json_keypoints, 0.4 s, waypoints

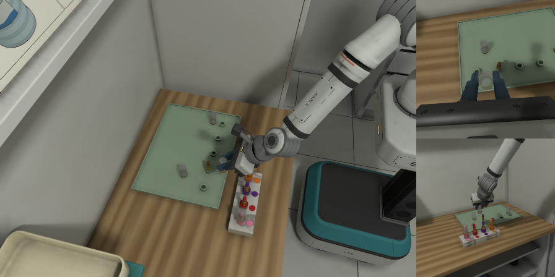R 623 377 905, 66 -2 -75, -4 -100 0, 25. Camera 513 875 1713, 18 -57 -80, -96 -28 -1
{"arm": {"points": [543.7, 380.1, 994.6, 624.2, 399.8, 905.0, 622.5, 354.9, 904.9]}}

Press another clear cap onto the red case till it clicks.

{"arm": {"points": [437.7, 420.5, 996.7, 512.9, 448.6, 906.9, 517.4, 429.1, 906.9]}}
